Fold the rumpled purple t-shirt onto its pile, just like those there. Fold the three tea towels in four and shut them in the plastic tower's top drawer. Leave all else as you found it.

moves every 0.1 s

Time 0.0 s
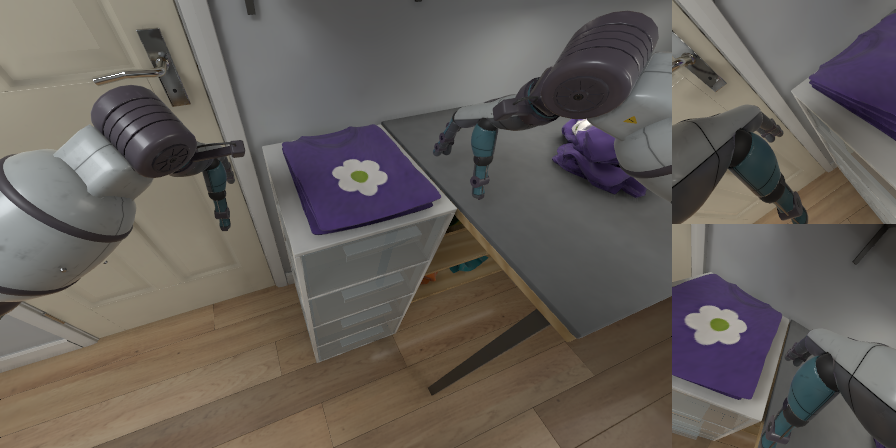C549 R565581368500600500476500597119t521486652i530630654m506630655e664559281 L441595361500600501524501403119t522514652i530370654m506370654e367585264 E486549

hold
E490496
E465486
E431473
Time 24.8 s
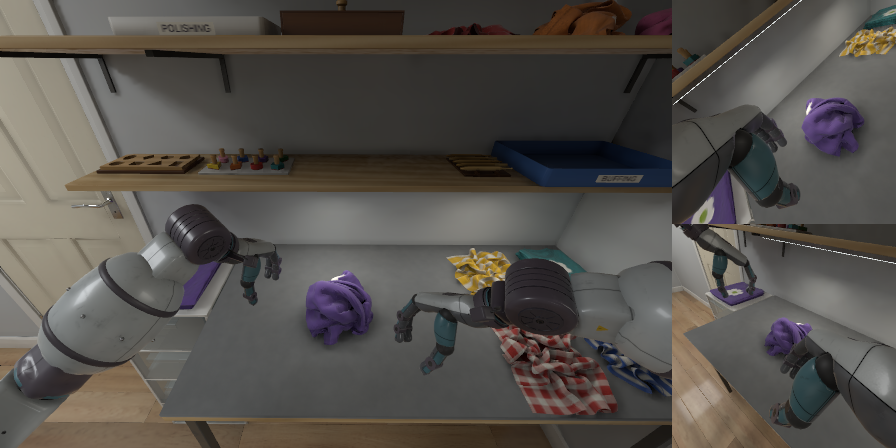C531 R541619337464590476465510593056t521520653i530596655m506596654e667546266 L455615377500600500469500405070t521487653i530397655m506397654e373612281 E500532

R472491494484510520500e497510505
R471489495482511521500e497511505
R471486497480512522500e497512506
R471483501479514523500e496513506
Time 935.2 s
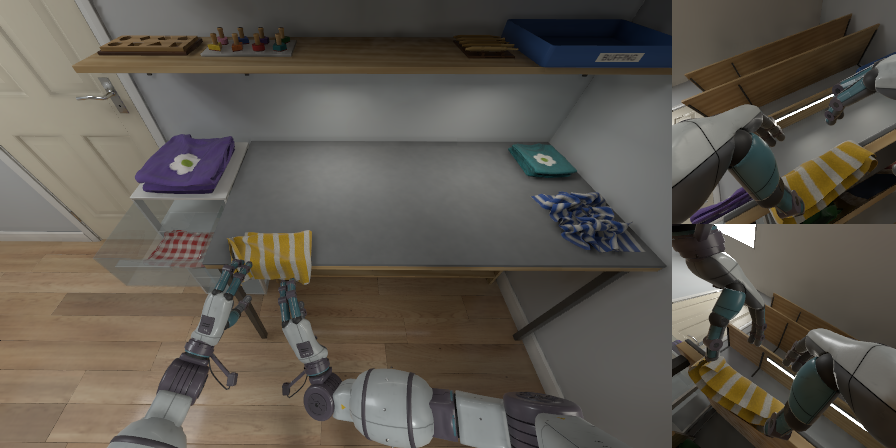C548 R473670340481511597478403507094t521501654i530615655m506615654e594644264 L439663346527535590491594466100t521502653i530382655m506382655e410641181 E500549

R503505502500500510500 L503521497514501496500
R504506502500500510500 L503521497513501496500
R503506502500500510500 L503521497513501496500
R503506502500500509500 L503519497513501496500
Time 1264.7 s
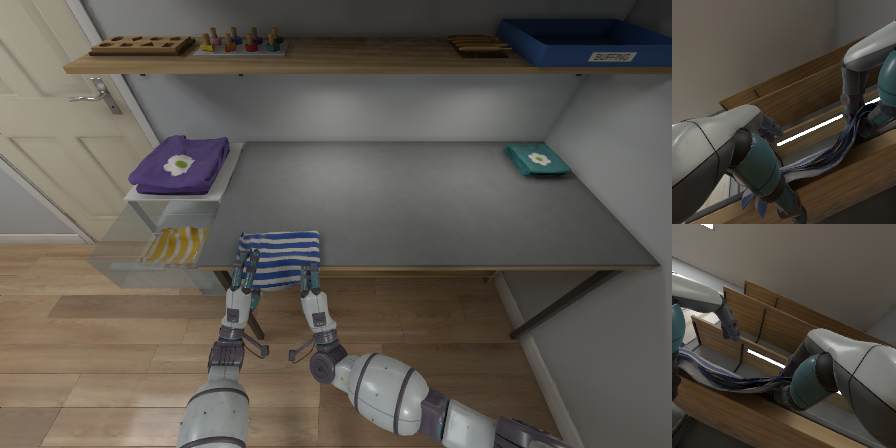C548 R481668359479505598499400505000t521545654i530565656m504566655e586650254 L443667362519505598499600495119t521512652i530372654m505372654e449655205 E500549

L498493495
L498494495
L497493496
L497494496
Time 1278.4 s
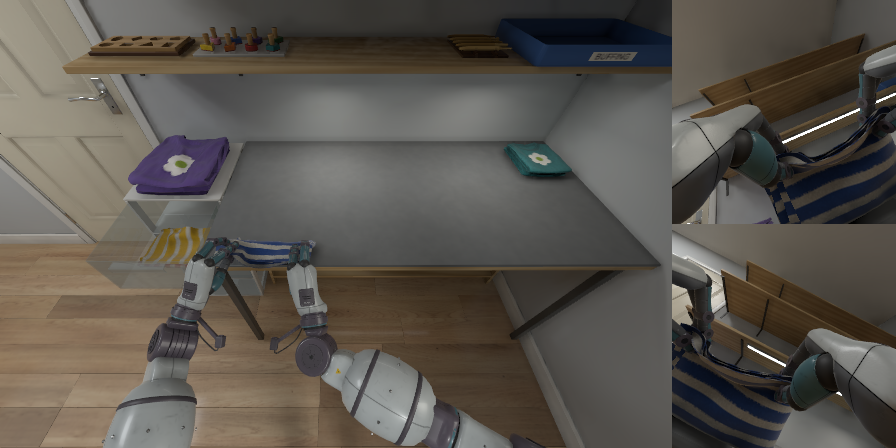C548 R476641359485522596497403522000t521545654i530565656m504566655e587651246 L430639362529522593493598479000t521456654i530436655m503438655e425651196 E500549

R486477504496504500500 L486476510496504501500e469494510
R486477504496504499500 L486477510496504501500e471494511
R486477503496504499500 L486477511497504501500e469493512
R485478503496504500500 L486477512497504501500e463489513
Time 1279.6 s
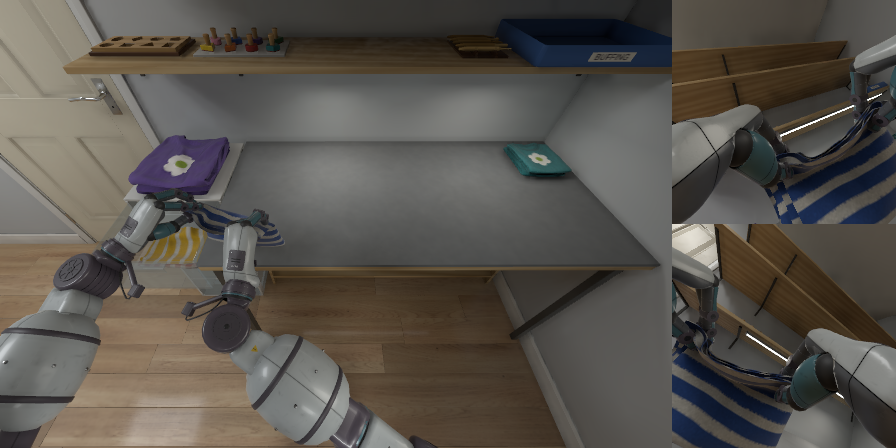C548 R452620363511544589506410544000t521545654i530565656m504566655e541654247 L408617377548544576476590463000t521456654i530436655m503438654e372628217 E500549

R478492503493507500500e468491522 L480491514494508503500
R486494501496505500500e480493514 L488495508496505502500
L496498502
hold
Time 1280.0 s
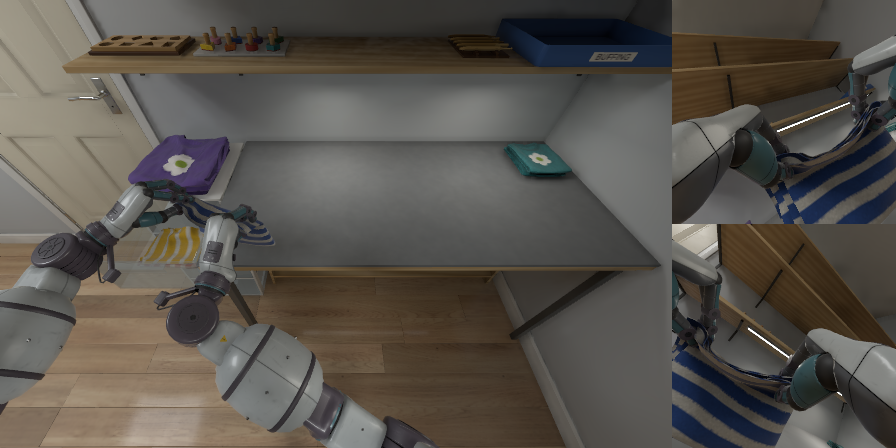C549 R446618363517549585509413549000t521545654i530565656m504566655e532651252 L403615381553550569470587460000t521456654i530436655m503438654e363620223 E500549

hold
hold
hold
R499501502 L499501501
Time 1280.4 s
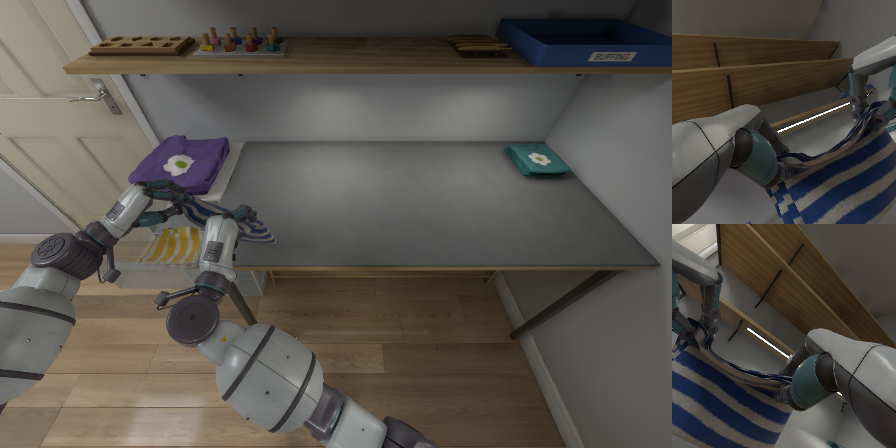C548 R446618363517550585509413549000t521545654i530565656m504566655e532651253 L403615381552550569470587460000t521456654i530436655m503438654e363620223 E500549

L499501501
hold
R501500500
hold
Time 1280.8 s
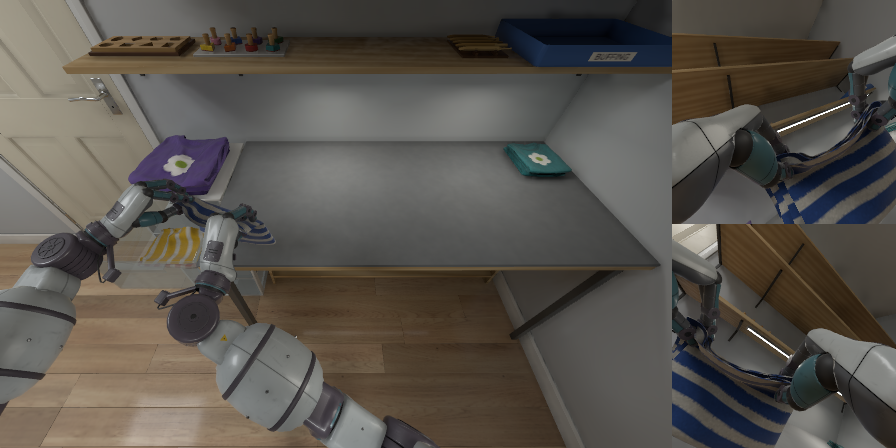C548 R446618364517549585509413549000t521545654i530565656m504566655e532651253 L403615381552550569470587460000t521456654i530436655m503438654e363620223 E500549

R500500500
hold
R495499501497500501500e496498507 L496499502498500502500
R490497503493500502500e492494517 L490497505495500504500
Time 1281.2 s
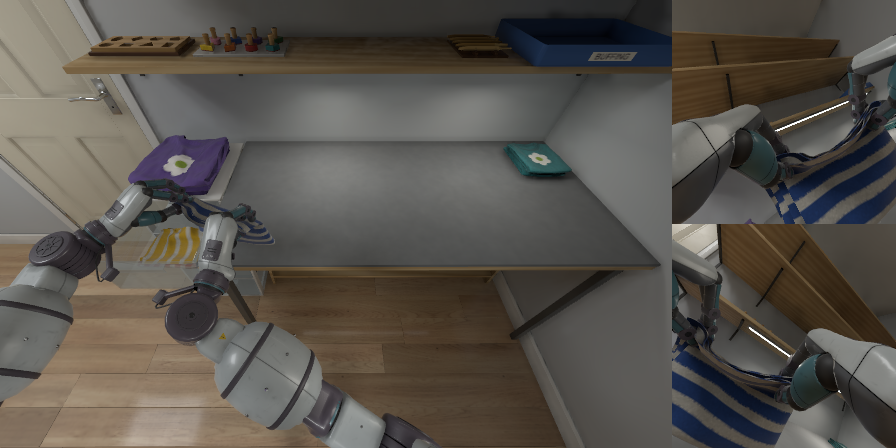C548 R444617364516552584510415551000t521545654i530565656m504566655e531651254 L402615381551552568469585459000t521456654i530436655m503438654e362618224 E500549

R487496505491500502500e490491523 L487496507493500505500
R487498506490500502500e490490524 L487498507492500506500
R488499506490500502500e491490524 L489500506492500506500
R488498505490500502500e491489524 L489498505492500506500
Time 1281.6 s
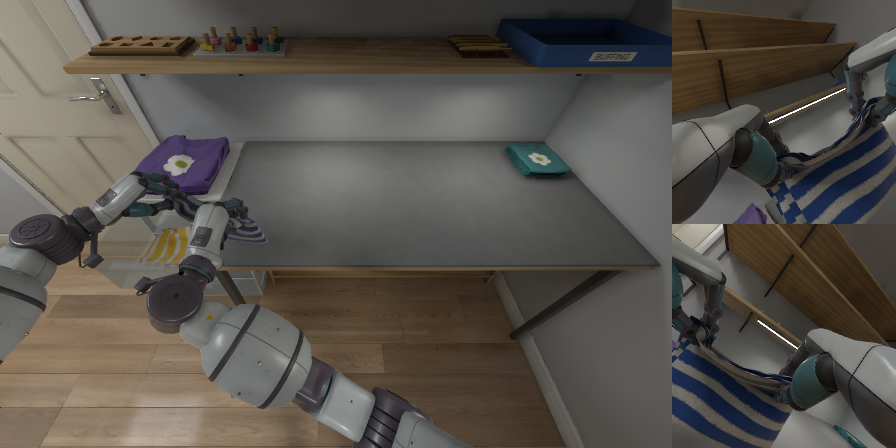C549 R439617366515563576513423562000t521545654i530565655m504566655e528647264 L397615384547563562462577449000t521456654i530436655m503438654e351605227 E500549

R489499506490500502500e489490521 L490498505492500506500
R489498506490500502500e487490516 L489498506493500506500
R489499506490500502500e488489516 L489499505493500506500
R490497506491499502500e492487521 L490498504493500506500
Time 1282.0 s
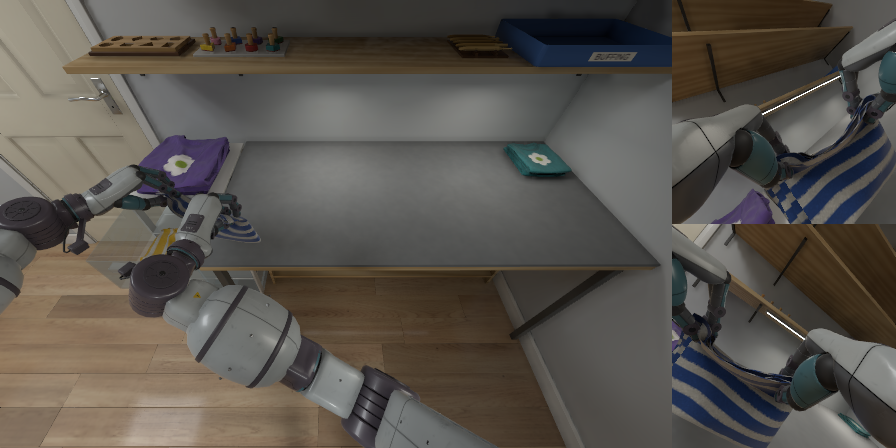C548 R434617368513573567515432572000t521545654i530565655m504566655e523643272 L392614386541573554456568442000t521456654i530436655m503438654e343590231 E500549

R493499507491498501500e500488525 L492499502492498505500
R496499507492495500500e507489527 L494499500493495504500
R498499508493494500500e513489528 L496499499494494504500
R499499508493493501500e515489528 L497500497494493503500
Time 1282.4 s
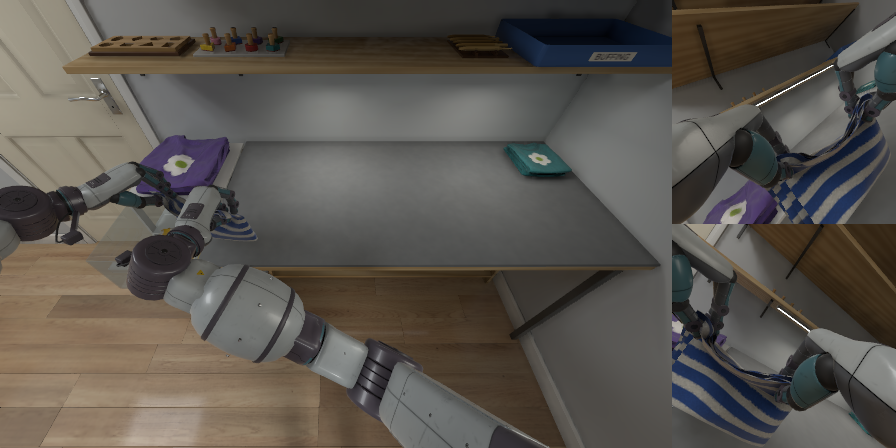C548 R432617371509580559510440580000t521545654i530564655m504566655e525638283 L389615386533580549456559432000t521456654i530436655m503438654e336575233 E500549

R499499508492493501500e515488527 L497499498494493503500
R499499508492493500500e515486527 L498500497494493503500
R499499508493493500500e516485527 L497499498494493504500
R499500508493493500500e516484526 L496500497493494504500
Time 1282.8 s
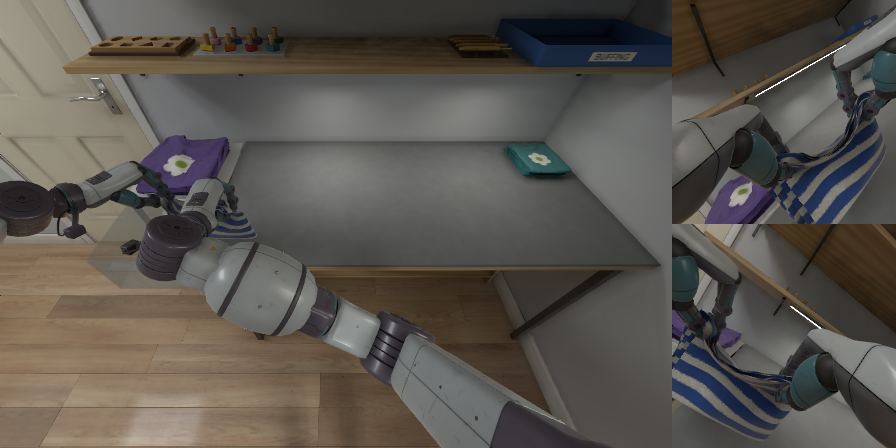C548 R431618374504586551501449586000t521545654i530564655m504566655e531632295 L387615385525586544461551423000t521456654i530436655m503438654e332557235 E500549

R500501509492493500500e516484526 L496500497493494503500
R499499509492493501500e516482526 L497500497494493503500
R499500508492493501500e516482525 L497501497494493503500e499494500
R499499508493493500500e515480524 L496498498494493503500
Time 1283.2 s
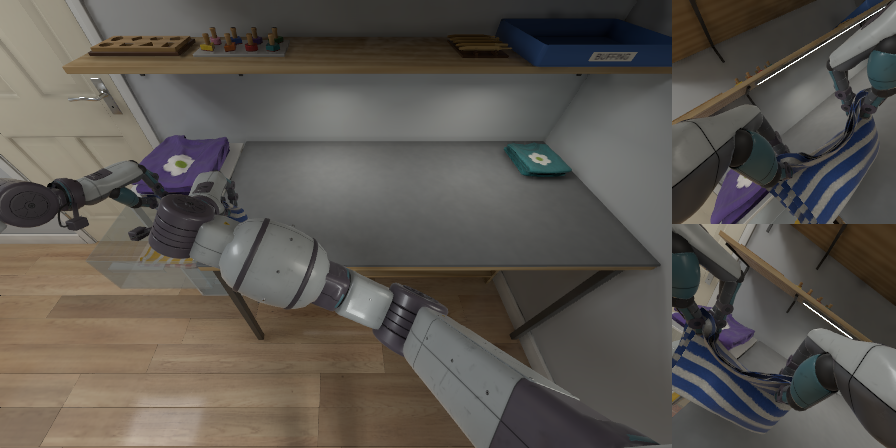C548 R430618377499591542493458590000t521545654i530564655m504566655e538624306 L386615383517591538467542415000t521455654i530436655m503438654e331550237 E500549

R499501509493493500500e515480524 L496501498493493503500
R499500509493493501500e515478523 L496499499494493504500
R499500509492493501500e515478522 L497500498494493504500
R500499509492493500500e511482517 L497499498494493503500
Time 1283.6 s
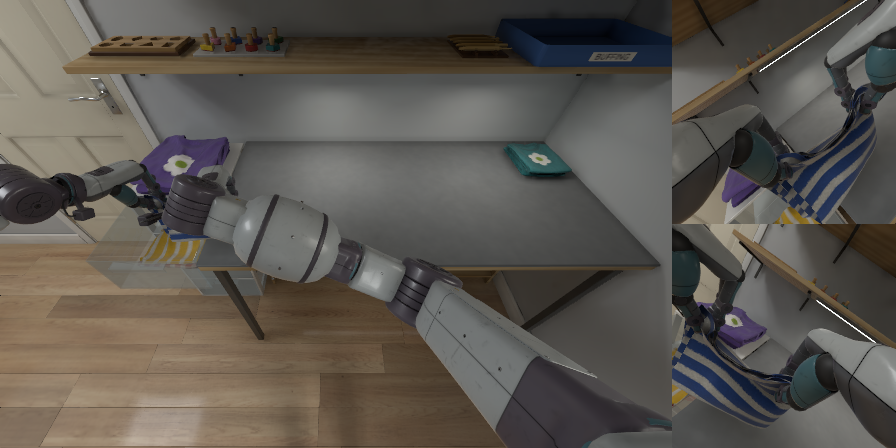C549 R430618381495595532483467593000t521545654i530564655m504566655e544615316 L384615382510595531474533409000t521455654i530436655m503438654e331550237 E500549

R499500506495495500500e506491509 L498500498496495502500
R500500503
hold
hold
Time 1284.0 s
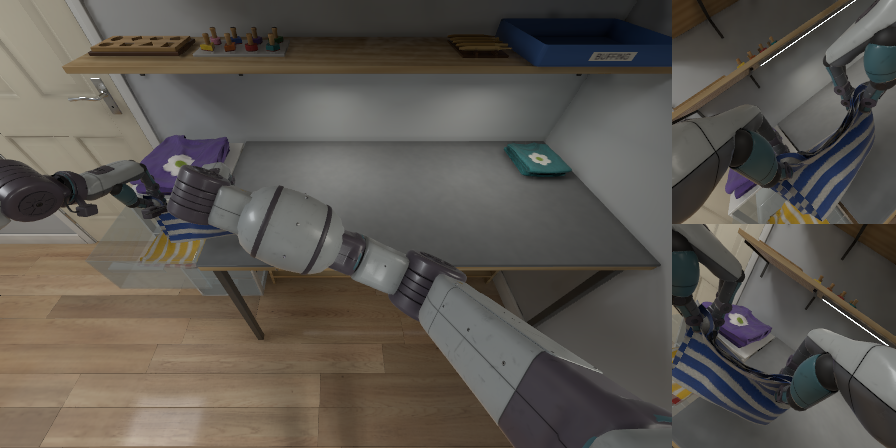C548 R430618382494595529481470593000t521545654i530565655m504566655e546613318 L384615381508595529477530408000t521455654i530436655m503438654e331550237 E500549

R500500500
hold
hold
R501500500
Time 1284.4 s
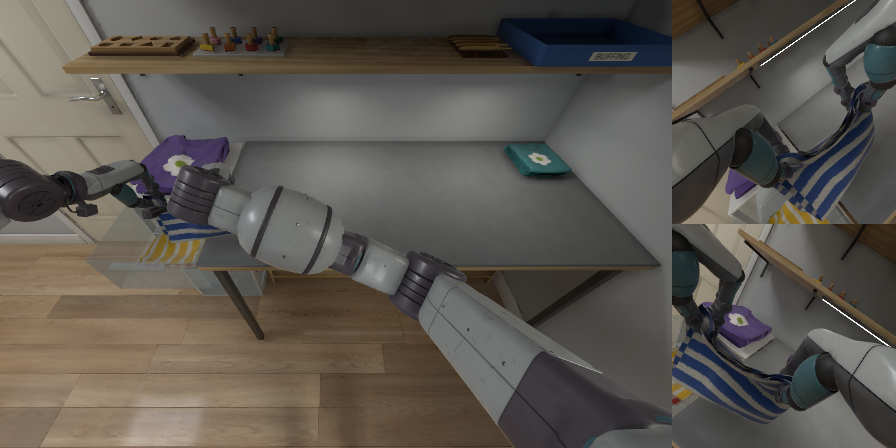C548 R430618382494595529481470593000t521545654i530565655m504566655e545613318 L384615381508595529477530408000t521455654i530436655m503438654e331550237 E500549

hold
hold
R500500500499500500500
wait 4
R502500500 L501500500 B500501500
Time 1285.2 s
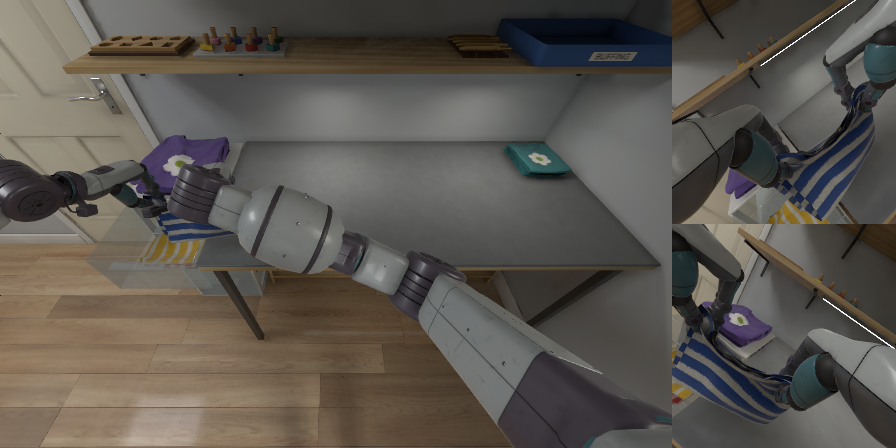C548 R430618382494596529481471594000t521545654i530565655m504566655e545613318 L384615381508595529477530408000t521455654i530436655m503438654e331550237 E500549

R503500500 L503500500 B500502500
R504500500 L504500500 B500504500
R505500499 L504500500 B500505500
R506500499 L505500499 B500507500
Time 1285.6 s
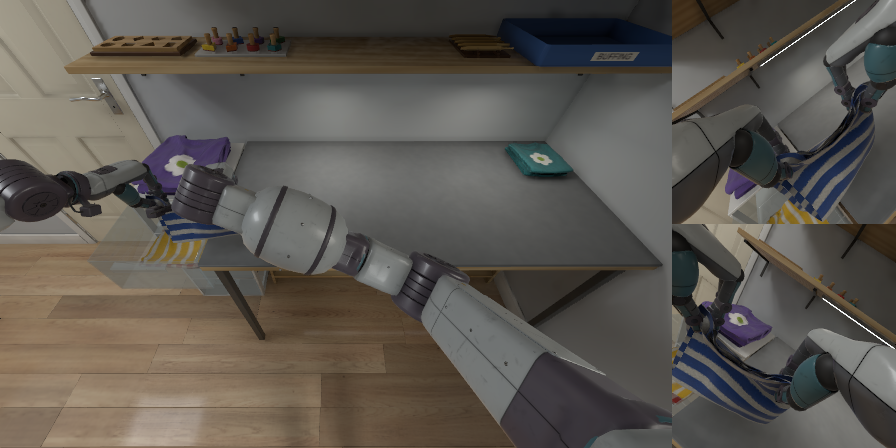C548 R432618382494596529481471594000t521545654i530565655m504566655e547613318 L385615381508595529477530408000t521455654i530436655m503438654e332551238 E500549

R507500500 L507500499 B500508500
R509499500 L509500500 B500509500
R510500500 L510500500 B500510500
R512501500 L511500500 B500511500
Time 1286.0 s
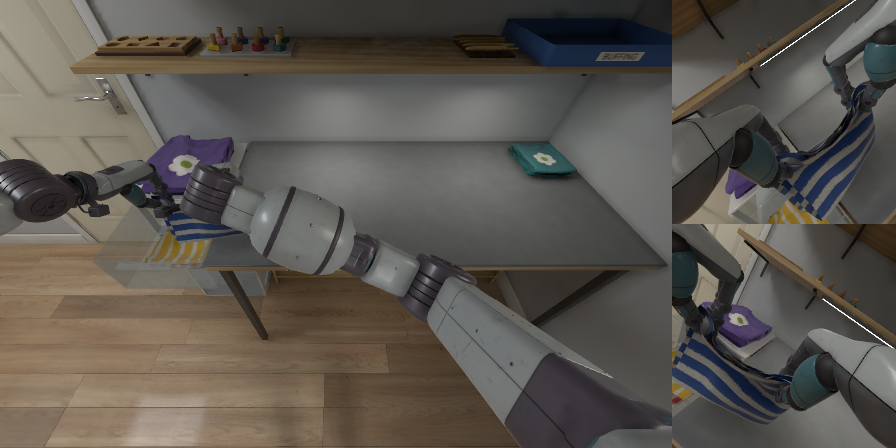C548 R436618382494596529481471594000t521545654i530565655m504566655e551614317 L389615381507595529477530408000t521455654i530436655m503438654e332553238 E500549

R512500500 L512500500 B500512500
R513500499e513500500 L513500500 B500513499
R514500500e515499500 L513499500 B501514499
R515501500e515500499 L514500500 B501515500
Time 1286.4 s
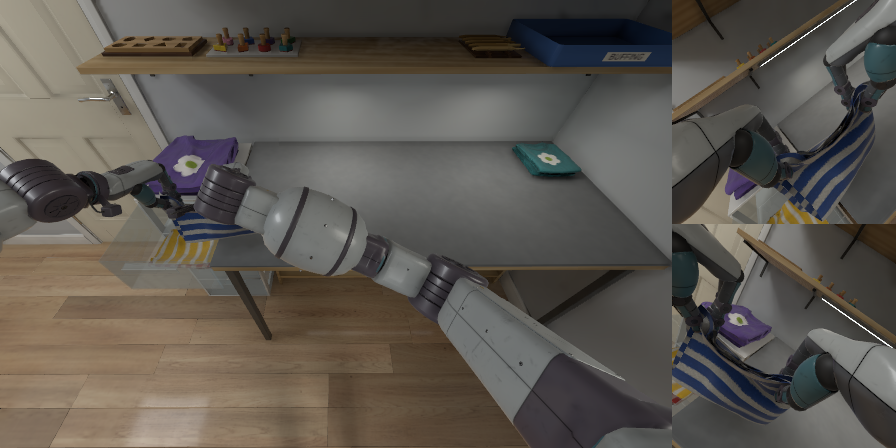C548 R441618382494596529481470594000t521545654i530565655m504566655e556615317 L395615382508595529477530408000t521455654i530436655m503438654e333557240 E500549

R515501500 L515501500 B500515500
R516501500 L516500500 B500516500
R516499499 L516499499 B500516500
R517499500 L517499499 B500517500
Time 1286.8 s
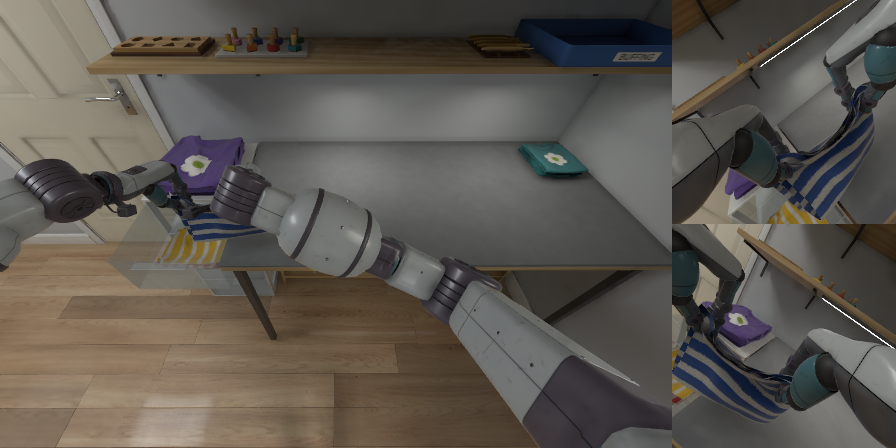C548 R448618382494596529481471594000t521545654i530565655m504566655e563616316 L402615381508595529477530408000t521456654i530436655m503438654e335561242 E500549

R517500500 L517501500 B500517500
R518500500 L517500500 B500517499
R517501500e518499499 L517500500 B500517499
R517500500 L517499500 B500517500
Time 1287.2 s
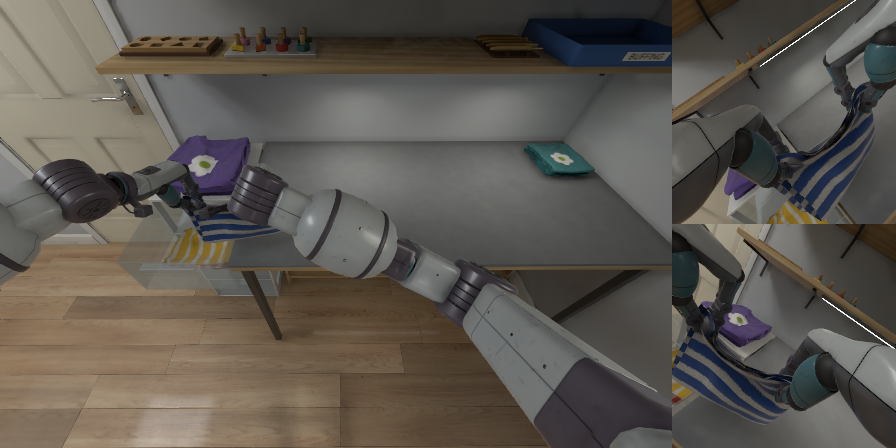C548 R456618382494596529481471594000t521545654i530564655m504566655e569616315 L410615381508595529477530408000t521455654i530436655m503438654e336566245 E500549

R518500500 L517500500 B501517500
R516500499 L516500500 B501517500
R516500500 L516500500 B500517500
R516500500 L515500500 B500516500
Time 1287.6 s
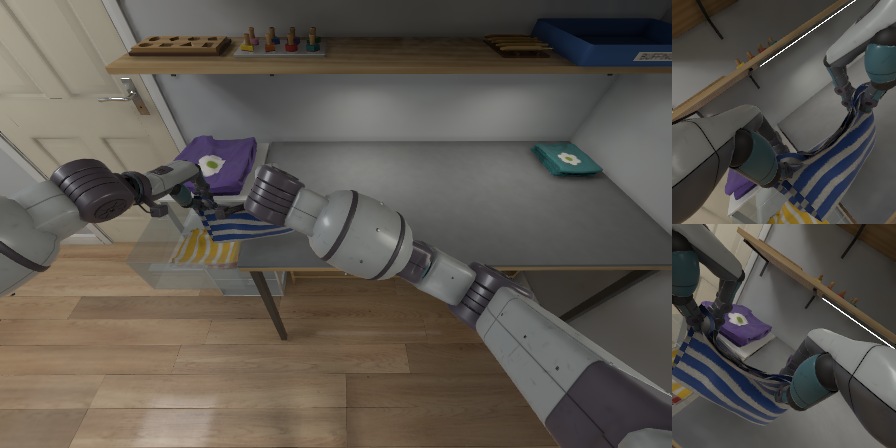C549 R463618381494596529481471594000t521545654i530565655m504566655e576616313 L416615381508595529477530408000t521456654i530436655m503438654e338571248 E500549

R516499500 L515500499 B500515500
R515500500 L515500499 B500514500
R514500500 L514500500 B500514500
R513500500e514497499 L513500500 B500513499
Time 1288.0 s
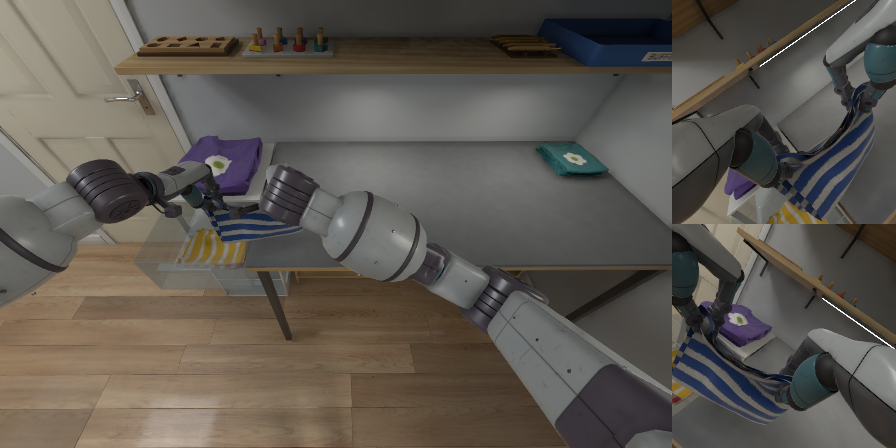C548 R469618382494596529481471594000t521545654i530565655m504566655e581617312 L422615381508595529477530408000t521455654i530436655m503438654e340576251 E500549

R511500500 L511499500 B500512499
R511500500 L510500500 B500510500
R511500500 L510500500 B500509500
R509500500 L509499500 B500508500
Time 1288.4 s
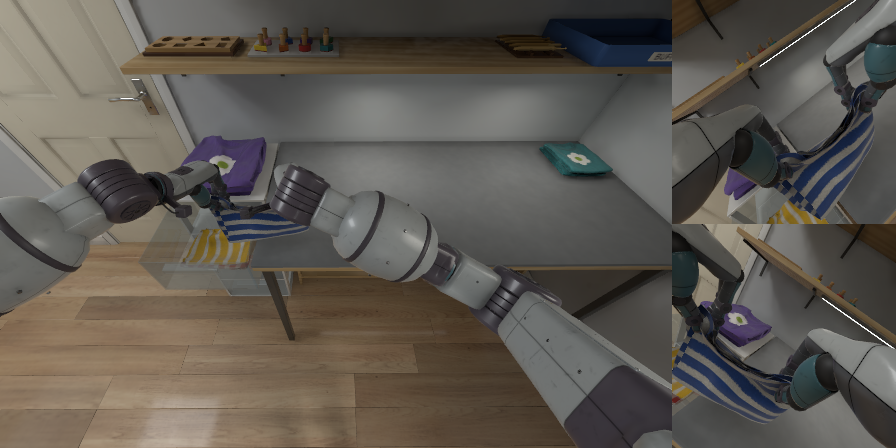C548 R473618382494596529481471594000t521545654i530565655m504566655e586616311 L427615381508595529477530408000t521456654i530436655m503438654e342580253 E500549

R507500500 L507499500 B500508500
R506500500 L506500500 B501506500
R505500500 L504501499 B501505500
R504500500 L503500500
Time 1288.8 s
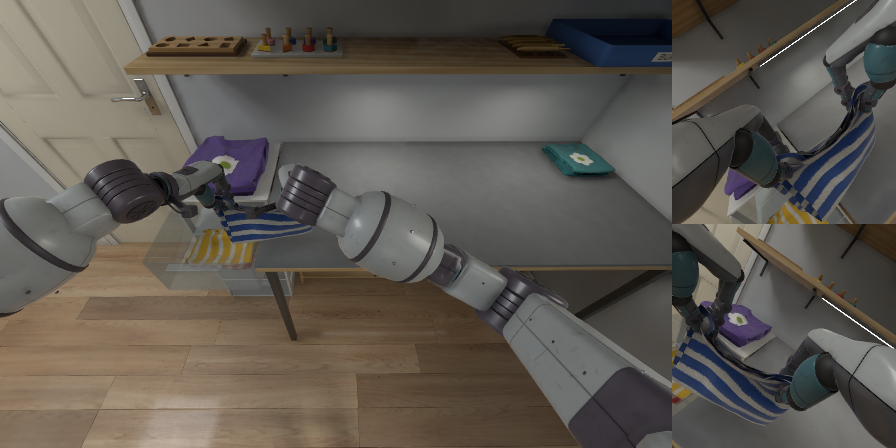C549 R475618382494596529481471594000t521545654i530565655m504566655e588616310 L429615381508595529477530408000t521456654i530436655m503438654e343582254 E500549

B500502500
L501499500
hold
hold
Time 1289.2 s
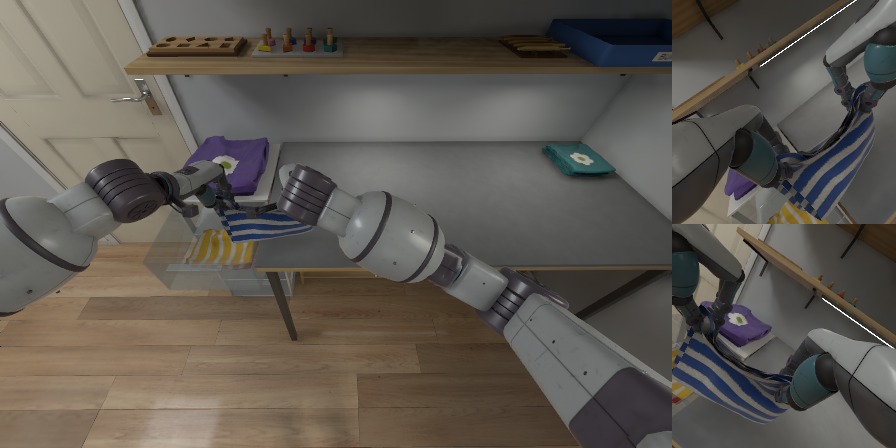C548 R476618382494596529481471594000t521545654i530565655m504566655e588616310 L429615381508595529477530408000t521456654i530436655m503438654e343582255 E500549

hold
L500500500
hold
hold
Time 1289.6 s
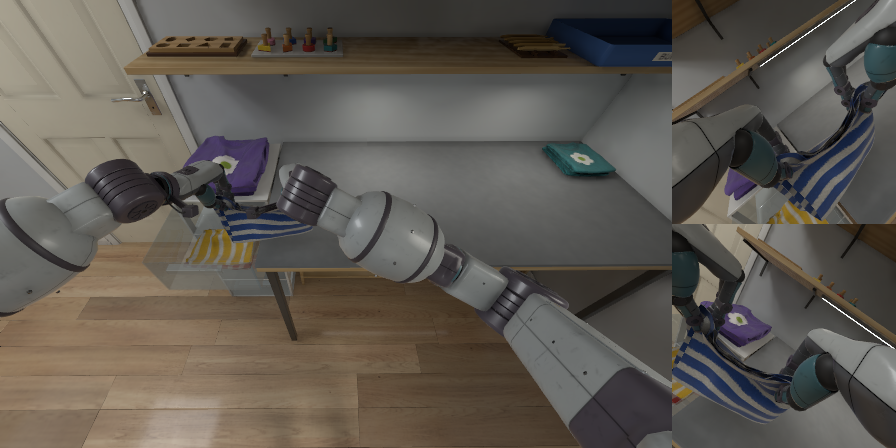C548 R476618381494596529481471594000t521545654i530565655m504566655e588616310 L429615381508595529477530408000t521456654i530436655m503438654e343582255 E500549

hold
B500501500
B500505500
B500510500
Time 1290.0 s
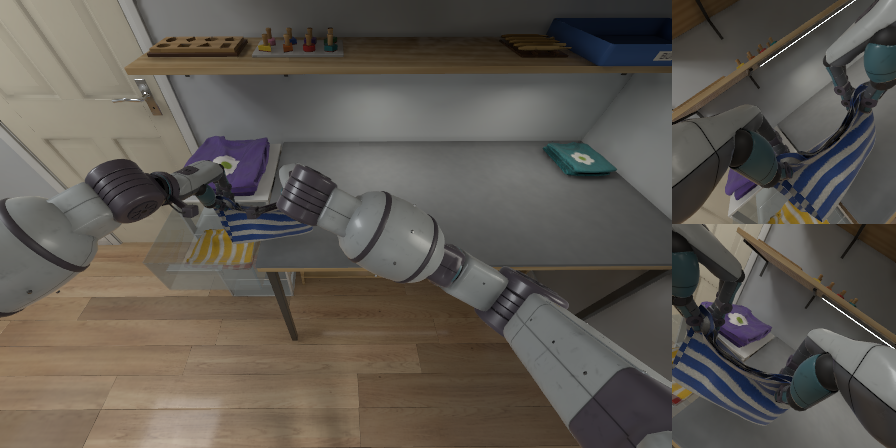C548 R475618381494596529481471594000t521545654i530565655m504566655e587616310 L429615381507595529477530408000t521455654i530436655m503438654e343582255 E500549

B500515500
B500519500
B499523500
B499527500
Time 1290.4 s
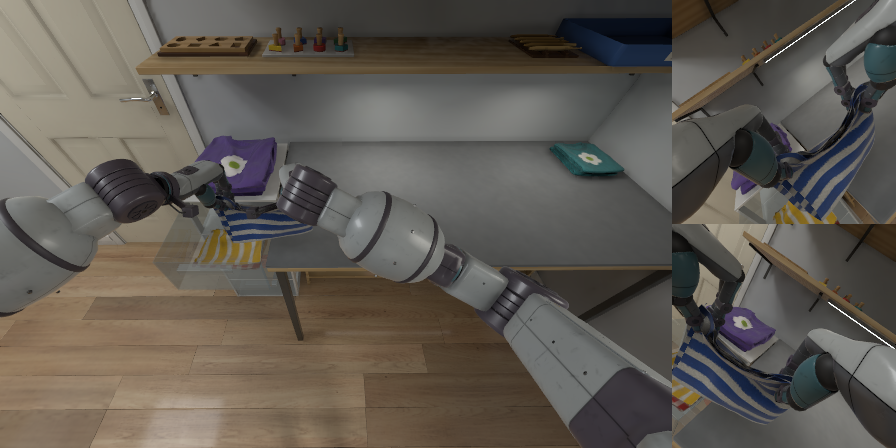C549 R475618381494596529481471594000t521545654i530565655m504566655e589616310 L429615381508595529477530408000t521455654i530436655m503438654e344582255 E500549

B499530500
B500533499
B500535499
B499537500
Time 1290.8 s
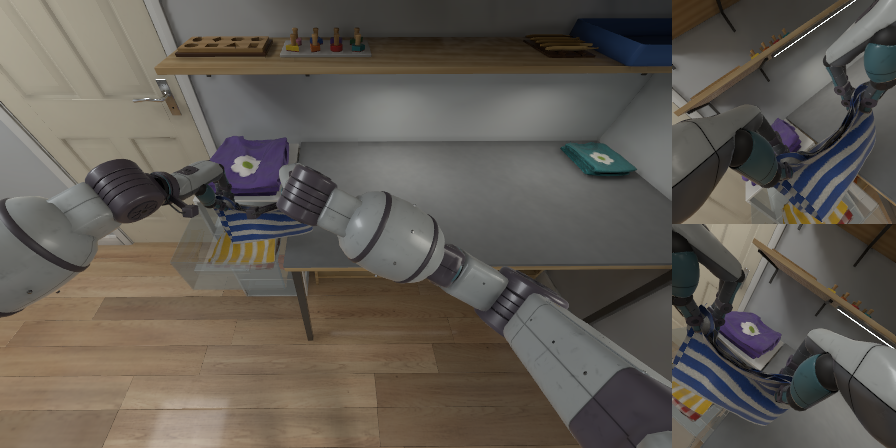C549 R475618381494596529481471594000t521545654i530565655m504566655e590616310 L429615381508595529477530408000t521455654i530436655m503438654e345582255 E500549

B499538500
B499538500
B499538500
B499537500
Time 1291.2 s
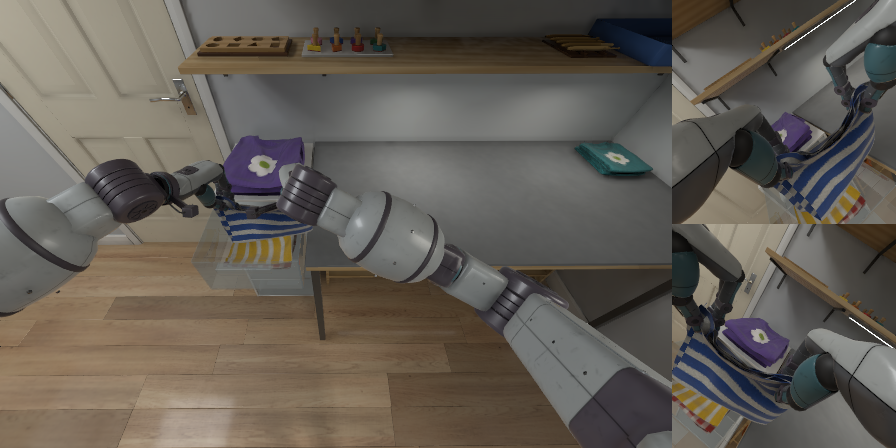C548 R476618382494596529481471594000t521545654i530565655m504566655e590616310 L429615381508595529477530408000t521456654i530436655m503438654e345582255 E500549

B500535499
B500532499
B499530500
B499527500
